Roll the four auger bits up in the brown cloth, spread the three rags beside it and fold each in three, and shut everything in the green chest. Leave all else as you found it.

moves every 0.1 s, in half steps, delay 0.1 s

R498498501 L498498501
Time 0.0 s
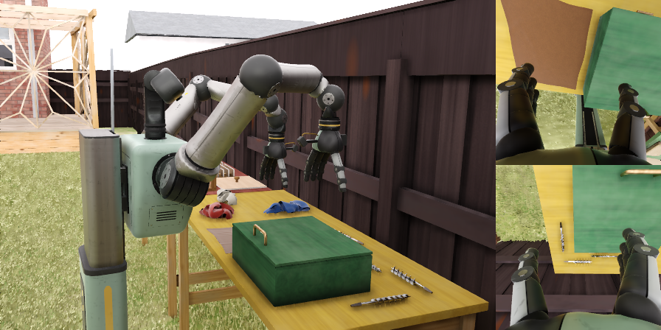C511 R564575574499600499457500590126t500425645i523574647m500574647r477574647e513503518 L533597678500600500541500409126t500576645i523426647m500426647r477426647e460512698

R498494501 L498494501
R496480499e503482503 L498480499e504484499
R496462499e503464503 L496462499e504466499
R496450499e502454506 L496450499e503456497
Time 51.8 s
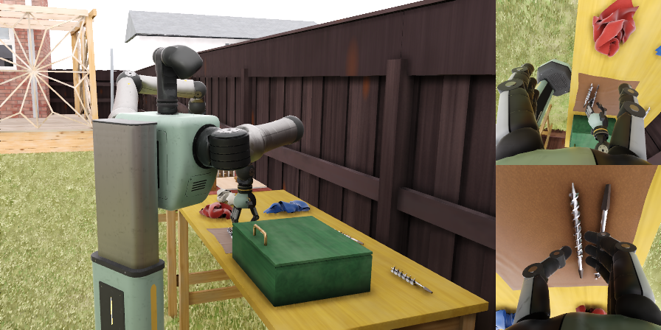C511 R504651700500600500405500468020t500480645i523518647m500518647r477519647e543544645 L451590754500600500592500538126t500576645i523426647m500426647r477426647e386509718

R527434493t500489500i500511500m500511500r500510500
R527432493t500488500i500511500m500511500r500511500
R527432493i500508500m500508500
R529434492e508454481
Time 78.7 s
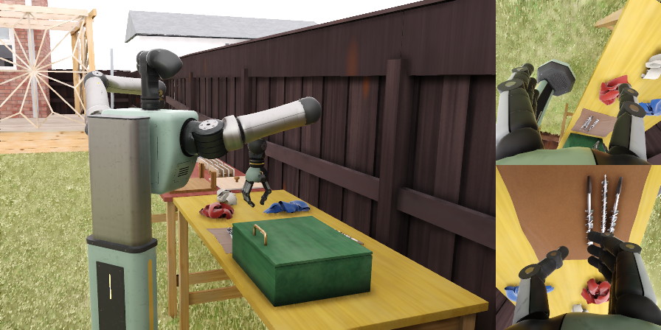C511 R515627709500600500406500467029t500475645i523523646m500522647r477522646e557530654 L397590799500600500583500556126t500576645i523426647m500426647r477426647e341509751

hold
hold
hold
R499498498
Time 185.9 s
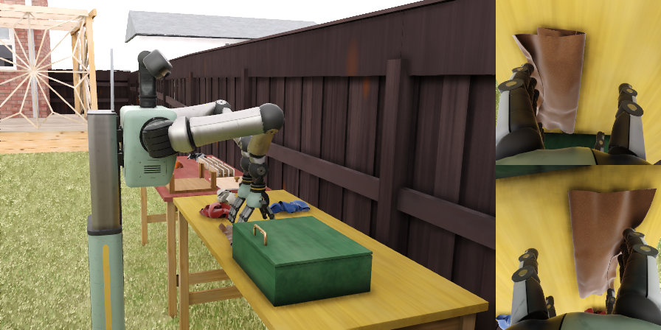C511 R516647688499600500405499468126t500424645i523574647m500574647r477574647e522535626 L508647722499600500595501532126t500576645i523426647m500426647r477426647e473539776

hold
R498498501 L498498501
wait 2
R498504499 L498506501
R498510499 L498512501
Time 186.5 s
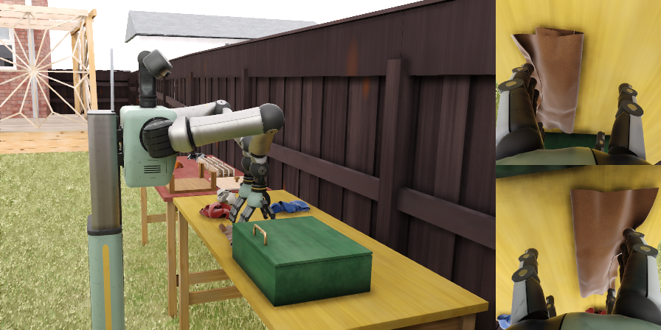C511 R517647688499600500405499468126t500424645i523574647m500574647r477574647e522535626 L508647722499600500595501532126t500576645i523426647m500426647r477426647e473539776

R500512500 L498512499
R500512500 L499512498
R498510501500500500500 L500512500
R498510499 L498512501
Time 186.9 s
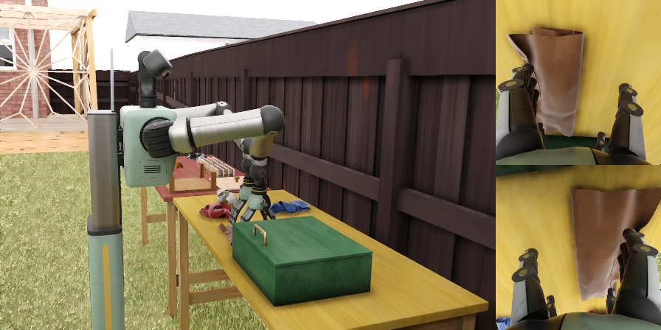C511 R517650688499600500405499468126t500424645i523574647m500574647r477574647e523537627 L509650722498600499595502532126t500576645i523426647m500426647r477426647e474541776

R498512499501500502500 L496512499
R498512499 L493512498
R496510499 L491512498
R491510498 L491510496
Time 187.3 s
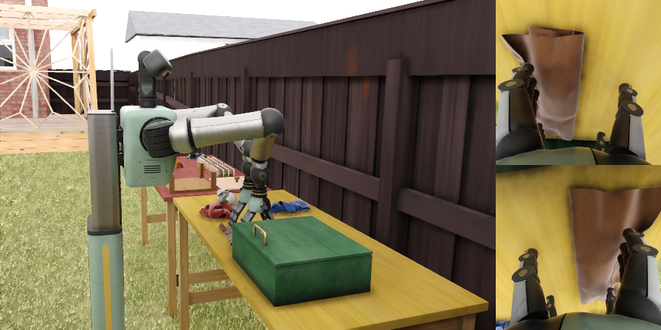C511 R517653688498600500405498468126t500424645i523574647m500574647r477574647e523539627 L508653722499600500595502532126t500576645i523426647m500426647r477426647e474543776

R489512497 L491510496
R491512496 L489510497e503502495
R491510496 L489508497
R489508497 L489506497
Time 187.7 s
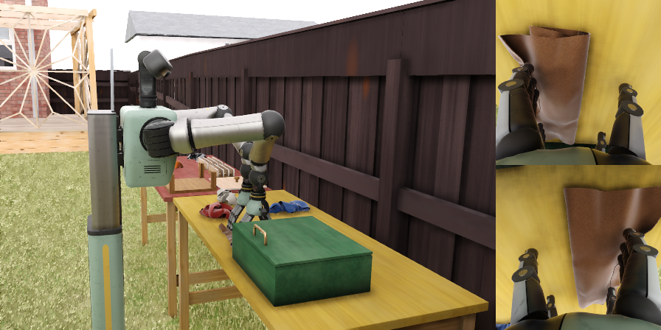C511 R515656688498600500405498468126t500424645i523574647m500574647r477574647e523541628 L506656722499600500595502532126t500576645i523426647m500426647r477426647e474544775

R489508497 L486508495
R488508495 L486508495
R488506495 L486506495
R486504495e498498509 L486504495
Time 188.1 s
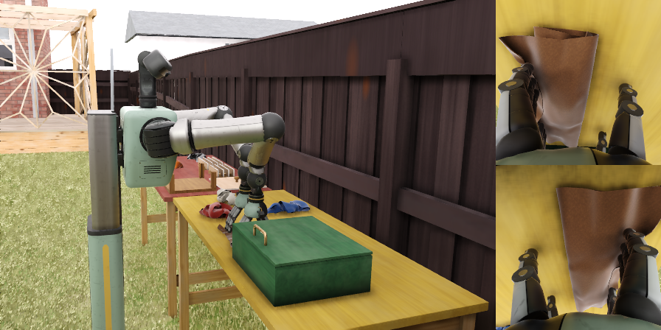C511 R513658687498600500405498468126t500424645i523574647m500574647r477574647e523543628 L504657721499600500595501532126t500576645i523426647m500426647r477426647e474545775

R486502495e498498509 L486502495
R487502497e501502502 L486502495
R486502495e499506504 L486500495
R486500495e500502500 L484500496
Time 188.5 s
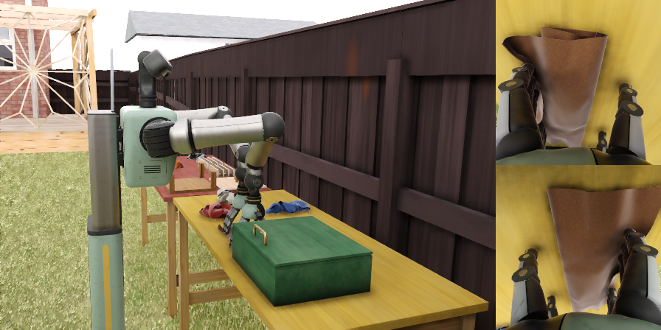C511 R510659686498600500405498468126t500424645i523574647m500574647r477574647e523542628 L501658720499600499595502532126t500576645i523426647m500426647r477426647e474546776

R484498494e500504500 L484498496
R484498494e500504500 L484498496
R484498496e500502500 L484500496
R484498496e500504500 L484500496
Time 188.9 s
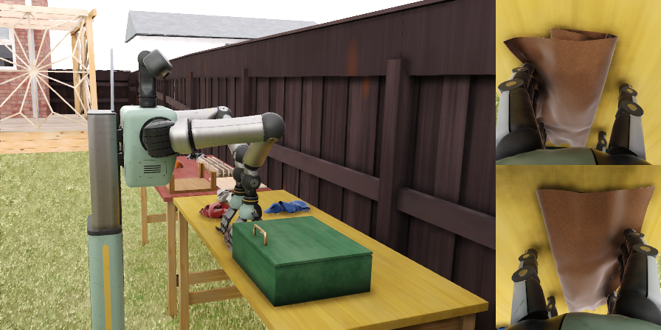C511 R507659685498600500405498468126t500424645i523574647m500574647r477574647e523542628 L498658719499600500595501532126t500576645i523426647m500426647r477426647e474546776

R486498495 L486498493
R486500495 L486498493
R491500496 L491500496
hold
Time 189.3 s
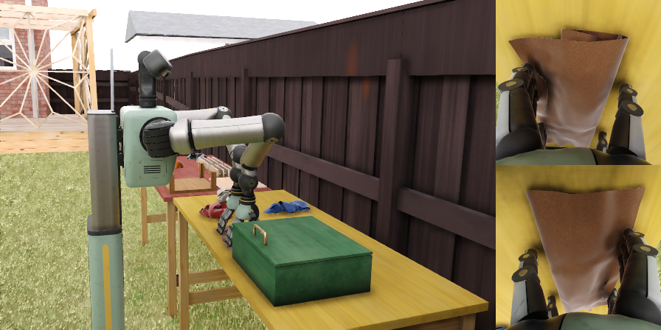C511 R505659684498600500405498468126t500424645i523574647m500574647r477574647e523543627 L496658718499600499595502532126t500576645i523426647m500426647r477426647e474546776

hold
L498498501
Rt500502500i500498500m500498500r500498500 Lt500498500i500502500m500502500r500502500
R498494501t500506500i500495500m500495500r500494500 L500494500t500494500i500505500m500505500r500505500
R500490500t500509500i500492500m500492500r500491500 L500492500t500491500i500508500m500508500r500508500
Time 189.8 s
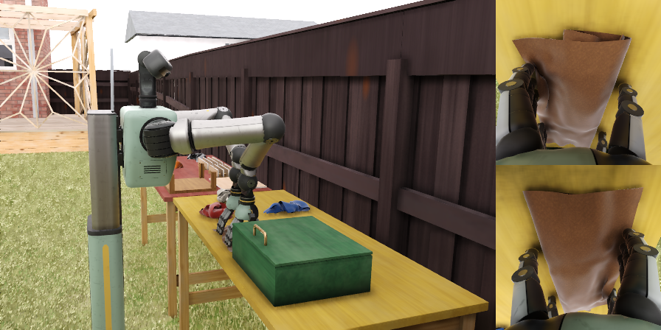C511 R505659684498600500405498468126t500427645i523572647m500571647r477572647e523543627 L496658718499600499595502532126t500574646i523429647m500428647r477429647e474546776

R502490501498500499500t500510500i500490500m500490500r500490500 L500492500t500490500i500510500m500510500r500510500
R502490501t500510499i500490499m500490499r500490499 L500492500t500491499i500510499m500510499r500510499
R505494503t500508499i500490499m500490499r500490499 L502492501t500492499i500510499m500510499r500510499
R504498501t500507500i500497500m500496500r500497500 L502494501t500493500i500504500m500504500r500503500
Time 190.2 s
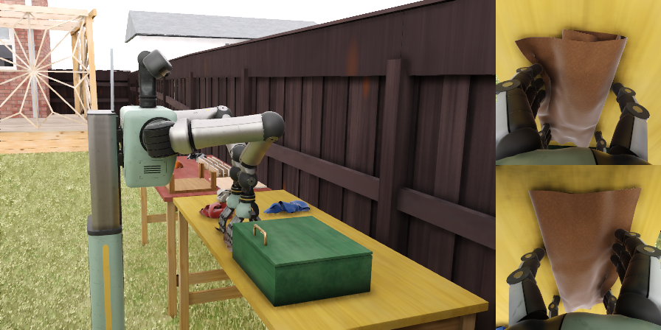C511 R506657685499600499405498468103t500438645i523559647m500559646r477558647e523541628 L496657718499600499595501532104t500562645i523441647m500441646r477441647e474545776

R504500501t500505500i500496500m500496500r500497500 L504496501t500494499i500504500m500504500r500504500
R504498501t500498500r500498500 L506496500t500502500
R507498502i500499500m500498500r500499500 L507498502i500501500m500502500r500501500
R507500502t500499500i500499500r500499500 L507498502t500501500i500501500r500501500
